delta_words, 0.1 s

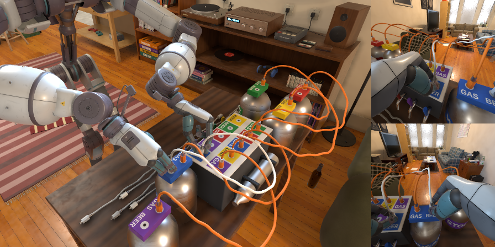R -53 530 474, 49 85 19, 52 -10 -85, 0, tips 21 46 152, 25 74 155, 9 56 78. L 45 586 598, 8 84 -54, -99 10 1, 0, tips 30 -45 153, 24 -73 156, 9 -56 79. Base. Camera 781, -1 63 78, 100 1 0

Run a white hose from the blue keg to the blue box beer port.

R right 1 down 20 near 1 tipleft 1t504539481i506459478m500500500 L left 1 down 14 near 1 tipaway 1t498462482i509542478m500500500 B500500500
